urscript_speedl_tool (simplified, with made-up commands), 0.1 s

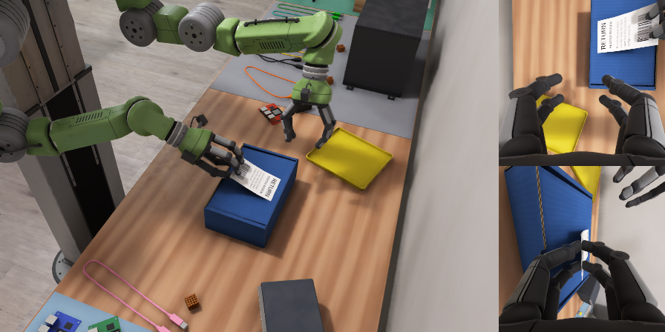R -9 772 740, 86 49 -15, 47 -87 -14, 0, tips 18 -5 145, 18 5 146, -18 5 146, -18 -5 146. L 160 732 806, -7 90 -42, -92 10 37, 59, tips 18 37 146, 18 -38 147, -18 -38 146, -18 37 147. Base. Camera 891, 2 72 69, 100 -3 0

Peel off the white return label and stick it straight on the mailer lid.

right: speedl(in_tool([0.004, 0.000, -0.005, 0.00, 0.00, 0.00]), a=5)
right: rq_move(255)
right: set_thumb([0.000, 0.000, 0.000])
right: set_index([0.000, 0.000, 0.000])
right: set_middle([0.000, 0.000, 0.000])
right: set_ring([0.000, 0.000, 0.000])
left: speedl(in_tool([0.002, 0.007, -0.005, -0.03, -0.02, -0.01]), a=5)
left: rq_move(135)
left: set_thumb([0.000, 0.000, 0.000])
left: set_index([0.000, 0.000, 0.000])
left: set_middle([0.000, 0.000, 0.000])
left: set_ring([0.000, 0.000, 0.000])
set_base([0.000, 0.000, 0.00])
